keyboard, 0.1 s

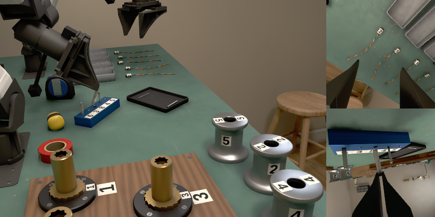R -169 255 721, 84 54 5, -7 0 100, 7. L -100 195 1038, 2 100 0, -70 1 72, 75. Camera 329, -1 40 92, 100 3 0

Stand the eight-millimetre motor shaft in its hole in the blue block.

R> f4 e1 x7
